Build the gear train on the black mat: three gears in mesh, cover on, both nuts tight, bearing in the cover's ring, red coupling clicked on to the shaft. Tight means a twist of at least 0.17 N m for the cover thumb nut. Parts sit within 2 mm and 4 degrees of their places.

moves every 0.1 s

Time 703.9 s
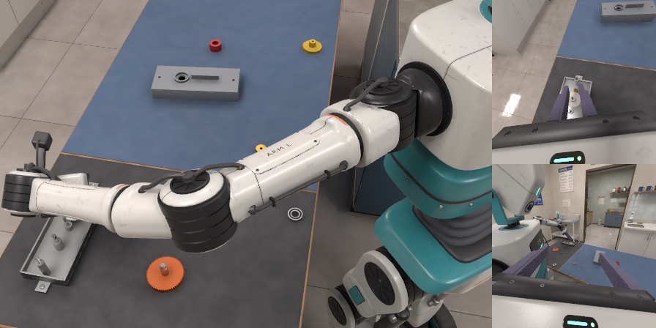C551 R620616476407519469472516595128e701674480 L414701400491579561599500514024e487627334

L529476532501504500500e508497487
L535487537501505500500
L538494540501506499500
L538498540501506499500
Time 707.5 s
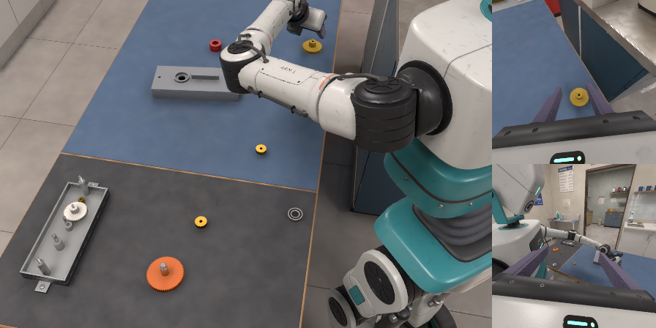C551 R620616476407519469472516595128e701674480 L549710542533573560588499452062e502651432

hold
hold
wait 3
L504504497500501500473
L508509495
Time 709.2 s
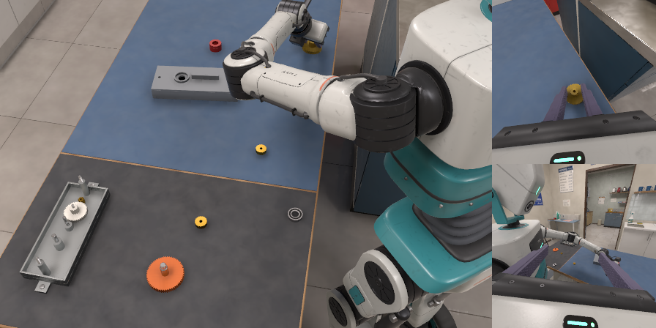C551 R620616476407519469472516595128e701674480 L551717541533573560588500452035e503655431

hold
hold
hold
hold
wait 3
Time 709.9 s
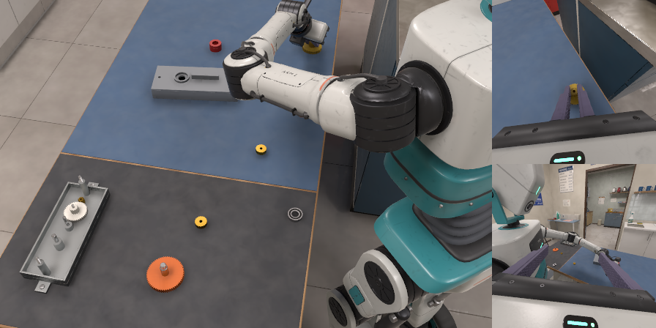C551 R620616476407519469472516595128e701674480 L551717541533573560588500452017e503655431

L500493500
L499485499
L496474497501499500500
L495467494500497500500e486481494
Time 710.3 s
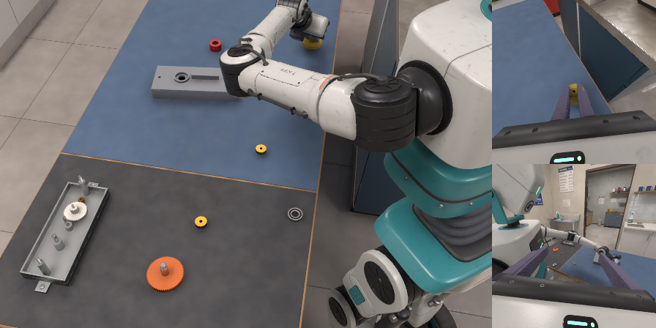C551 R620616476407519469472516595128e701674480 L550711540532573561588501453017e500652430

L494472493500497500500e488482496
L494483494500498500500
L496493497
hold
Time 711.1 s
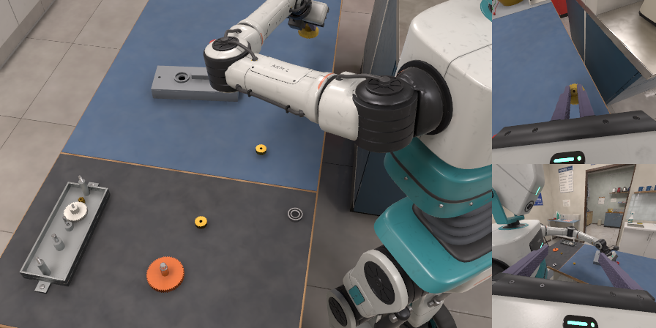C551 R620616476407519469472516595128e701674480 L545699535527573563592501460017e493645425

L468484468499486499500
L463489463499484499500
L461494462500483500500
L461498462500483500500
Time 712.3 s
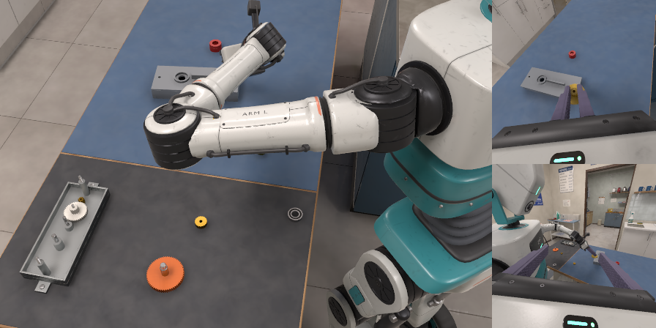C551 R620616476407519469472516595128e701674480 L495694484476573564594500535017e475639375

L460500459499482501500
L460500459499483501500
L460501459500483500500
L461501459500482500500
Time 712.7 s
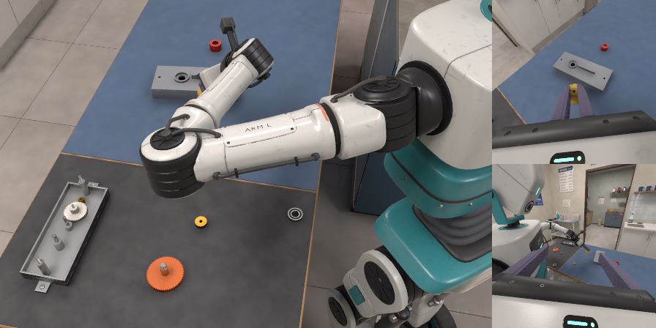C551 R620616476407519469472516595128e701674480 L477694466460573556581500559017e477636359

L461500459500482500500
L462500458499483500500
L462500458499483500500
L462500457500482500500
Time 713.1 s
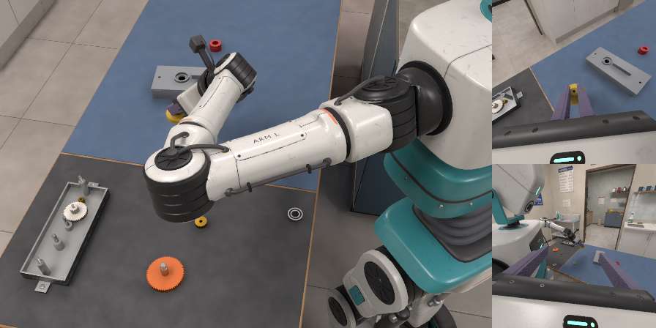C551 R620616476407519469472516595128e701674480 L460694447447573543562500578017e480630346

L463500457500482500500
L463500457499482501500
L463500457499482501500
L463500457500483500500e509495484
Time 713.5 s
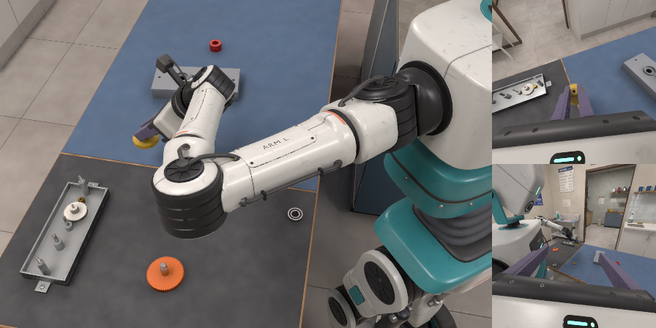C551 R620616476407519469472516595128e701674480 L443694428437573526539500592017e485625338

L463500457500483500500
L463500457500482500500
L464500457499482500500
L464500458500483500500
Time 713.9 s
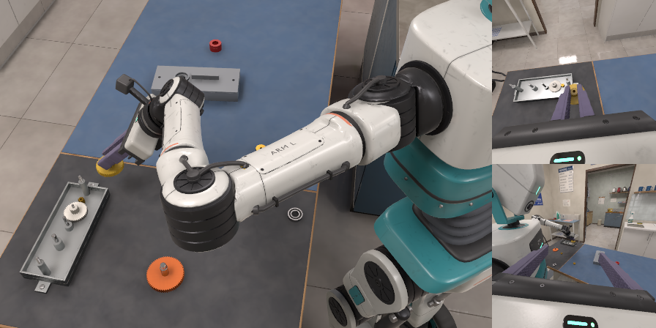C551 R620616476407519469472516595128e701674480 L427695409432573509513500599017e488624332

L464500457500483501500
L465501457500483501500
L467503460500484500500
L476507471500488500500
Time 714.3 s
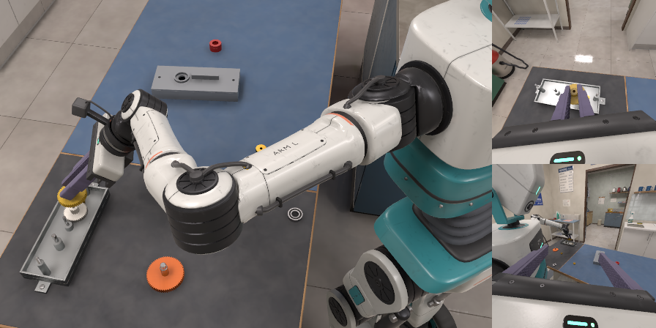C551 R620616476407519469472516595128e701674480 L412695390432573491487500599017e489623331

L486509483499493500500
L494506492499497501500
hold
hold
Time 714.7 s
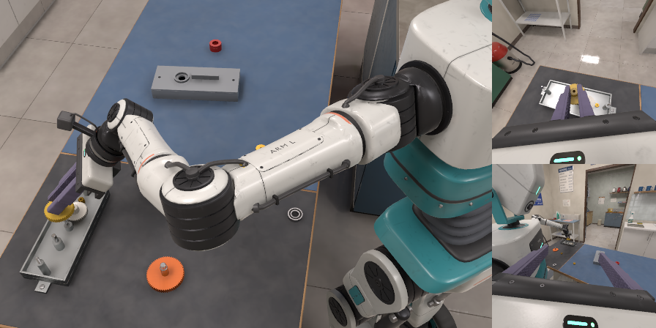C551 R620616476407519469472516595128e701674480 L408698385433573487481500598017e488623333

hold
hold
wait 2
L500508500500499499500
L500516500
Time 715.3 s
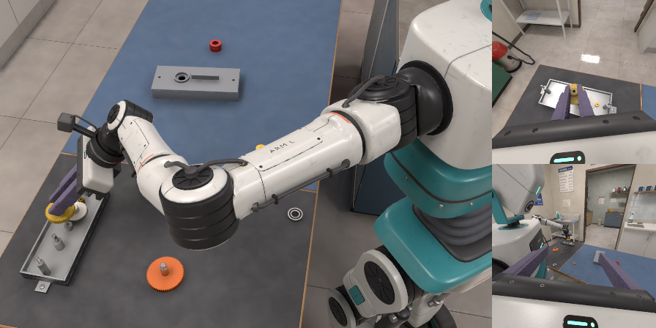C551 R620616476407519469472516595128e701674480 L408700385433573486480501598017e488624333

L500517501
L500512501
L500506500
hold
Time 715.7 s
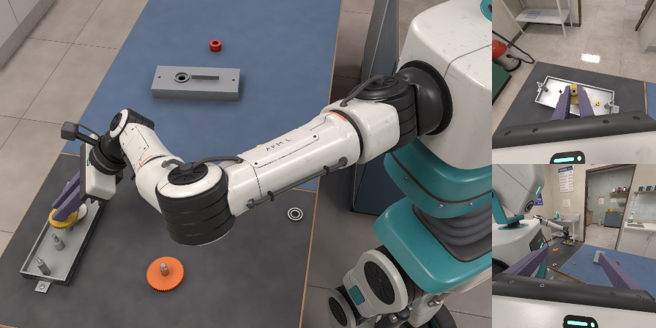C551 R620616476407519469472516595128e701674480 L408705385433573486480501598017e486625335

hold
hold
L500507500
L500514500
L500515500
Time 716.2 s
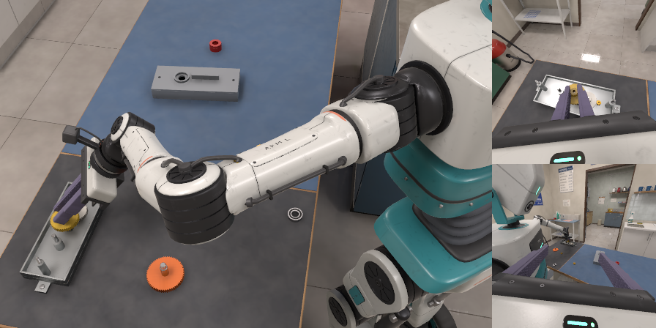C551 R620616476407519469472516595128e701674480 L408708385433573486480501598017e486625336

L500511500
L500506500
hold
hold
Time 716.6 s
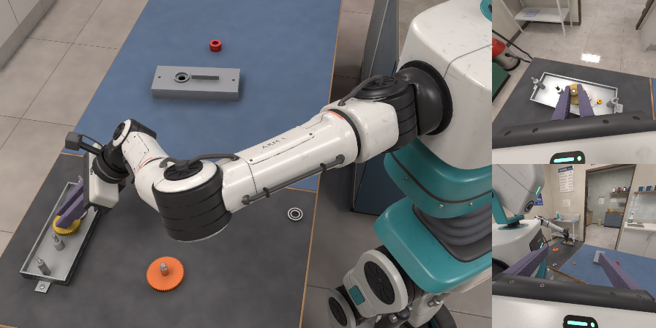C551 R620616476407519469472516595128e701674480 L408711385433573486480501598017e485626337

hold
L500500500500500500515
L500500500500500500510
hold
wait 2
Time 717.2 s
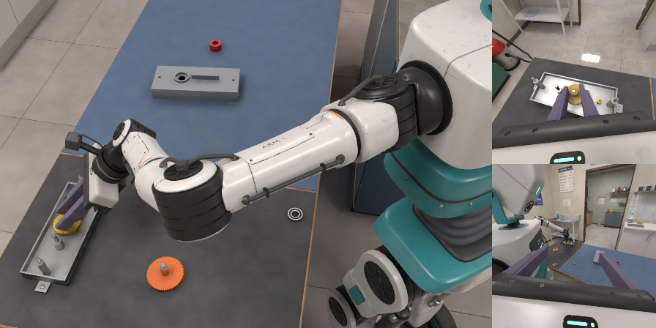C551 R620616476407519469472516595128e701674480 L408711385433573486480501598027e485626337

hold
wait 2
L500486500
L502473499
L513468492501495500500e510497484
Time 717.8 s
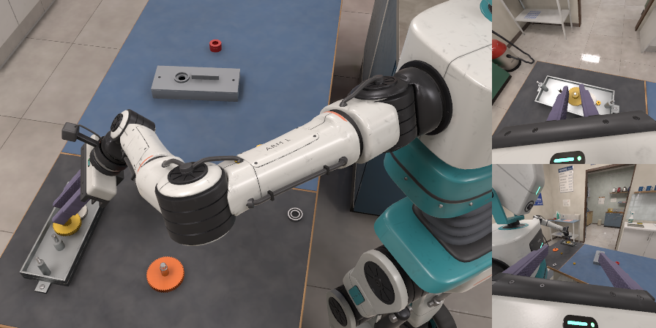C551 R620616476407519469472516595128e701674480 L409703385433573485479500598027e487624335

L526471486501489499535e511496485
L534480481500485498500e508496489
L539490478500483498500
L540496477501482499500
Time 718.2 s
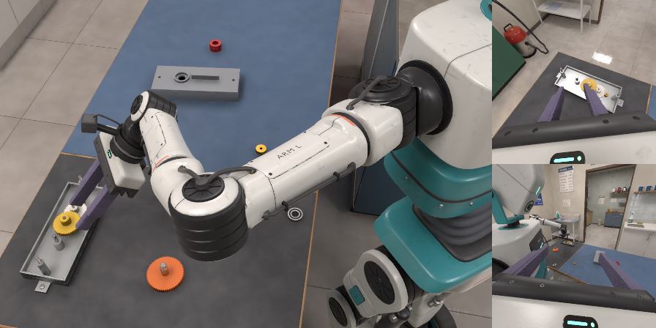C551 R620616476407519469472516595128e701673480 L424695377440575473458499591059e491623329

L541500477500482499500
L542502477500482498500
L542504477500482498500
L542505477500482498500
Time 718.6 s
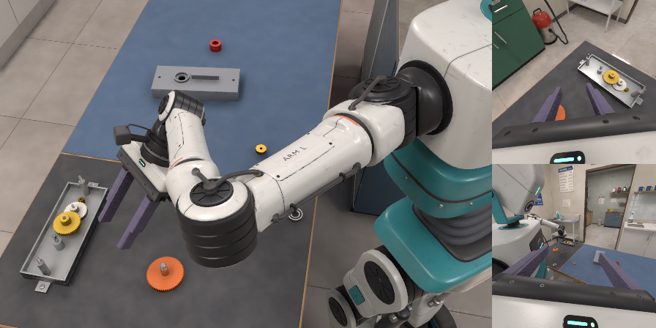C551 R620616476407519469472516595128e701674480 L443696367450576459436499577062e494621326

L542507478501482499500
L542510478501482499500
L540514480501483498500
L527517486500488499500
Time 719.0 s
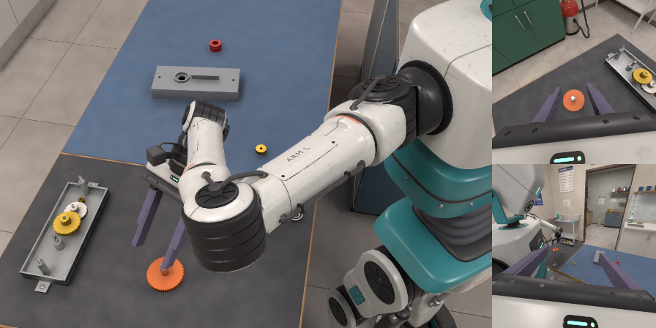C551 R620616476407519469472516595128e701674480 L460701358463578449419499558062e496619324

L514517492500494499500
L506511498500497499500
L501503500
hold
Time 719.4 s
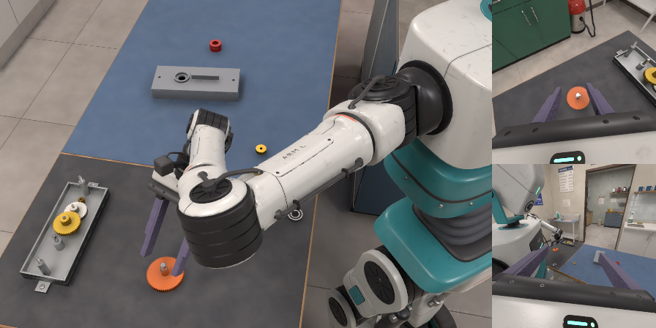C551 R620616476407519469472516595128e701674480 L462705357465578447416500555062e494620325

hold
L500500500
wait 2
L498509502500501500470
L496518504
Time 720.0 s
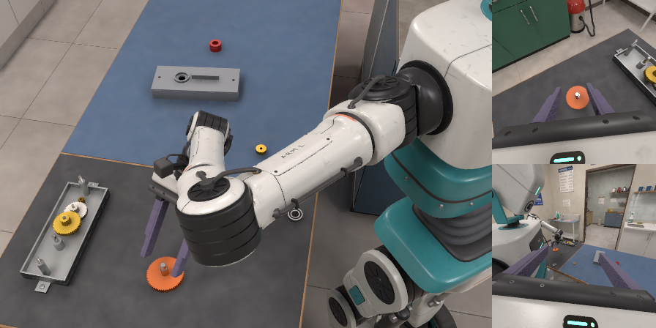C551 R620616476407519469472516595128e701674480 L462707357465578448417500556062e494620326

L496520504
L498518502e493508509
L500516500e495506507
L500514500500500500500e496506504
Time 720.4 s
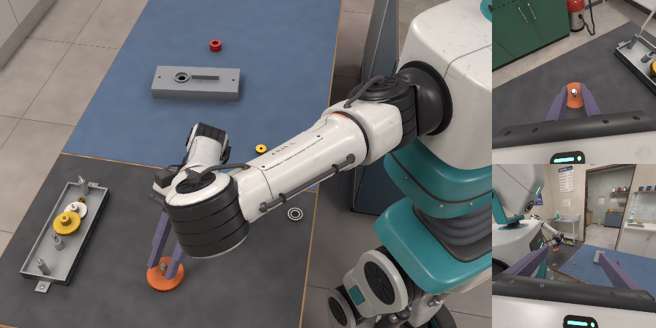C551 R620616476407519469472516595128e701674480 L461715358465577447417500556032e490623330

L500508500e497502504
L500502501e499500501
hold
L500500500500500500468
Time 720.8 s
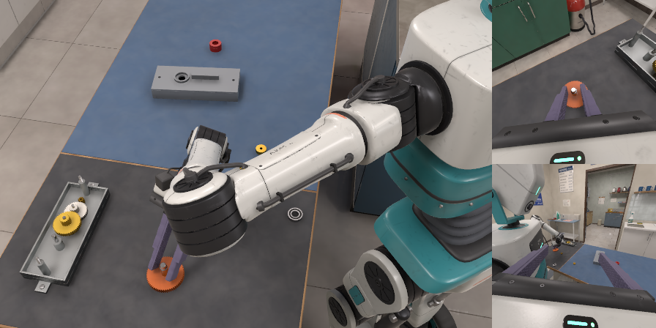C551 R620616476407519469472516595128e701674480 L461717358465577447417500555032e490624331

hold
hold
hold
hold
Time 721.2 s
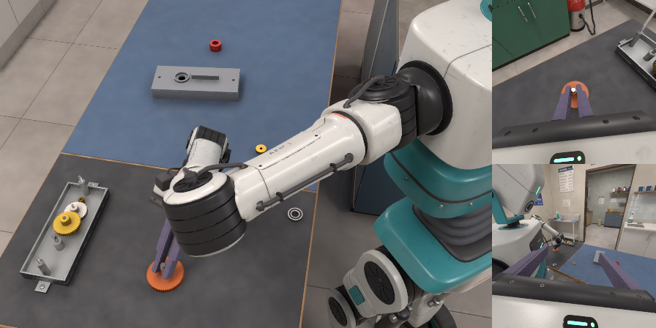C551 R620616476407519469472516595128e701674480 L461717358465577447417500555014e489624331

hold
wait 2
L500493500
L499485501
L496474501501501500500
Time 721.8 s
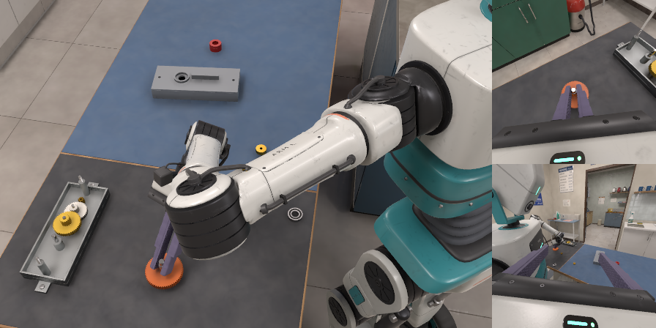C551 R620616476407519469472516595128e701674480 L461712358465578448417500556014e491623329

L493468502500503500500
L492473502500503500500
L492483502499503500500
L494492501
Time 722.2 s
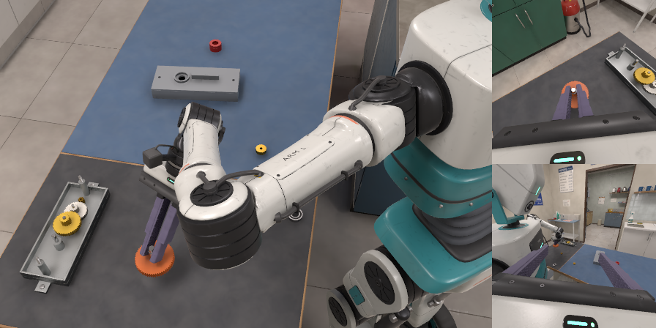C551 R620616476407519469472516595128e701674480 L457702359463578449420500559014e494621325

hold
hold
hold
L493493502500503500500
L483486505500506500500
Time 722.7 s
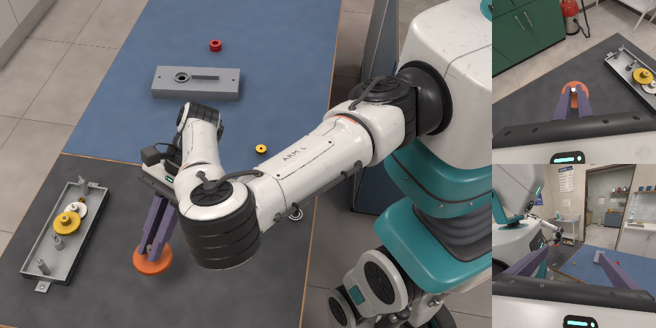C551 R620616476407519469472516595128e701674480 L456701360462577450421500561014e495621325

L468483509501511500500
L456484513501516500500
L451489514500518501500
L450494514500519501500e499502501
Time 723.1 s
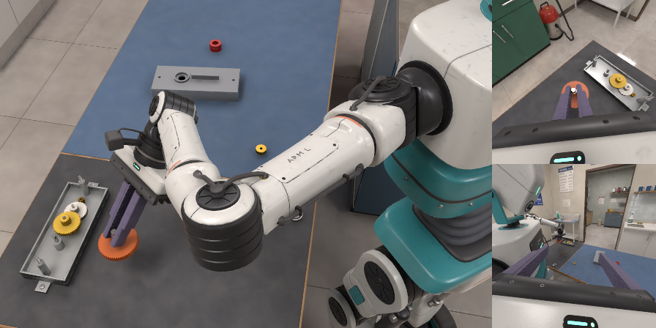C551 R620616476407519469472516595128e701674480 L438694364452578459435500576014e495620324

L450498515500519501500e498505501
L450500515500519501500
L450502515500519501500
L453502515500518501500
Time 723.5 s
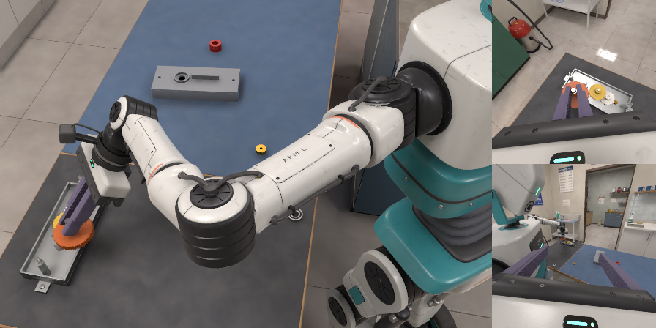C551 R620616476407519469472516595128e701674480 L416694371443578474459501591014e493622327

L465505511500514501500
L479508507501509501500
L491506503
L498502501500501500500
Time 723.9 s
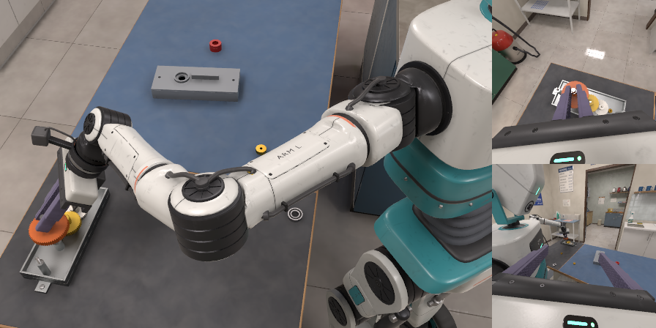C551 R620616476407519469472516595128e701674480 L405697374439578483473500596014e491623329

hold
hold
hold
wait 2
L501508500
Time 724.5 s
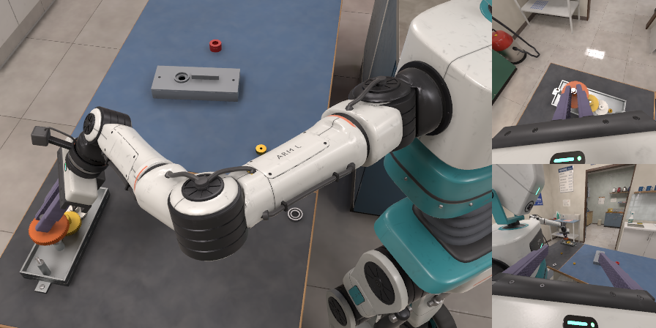C551 R620616476407519469472516595128e701674480 L405697374439578483473500596014e491623329

L501515499
L500514499500500501500
L500511500
hold
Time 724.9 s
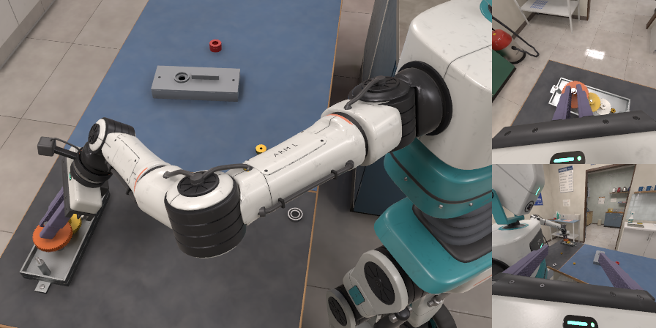C551 R620616476407519469472516595128e701674480 L405703374439577483473500596014e490623330

hold
L500500500
hold
L501501500
L501505500
L500509500
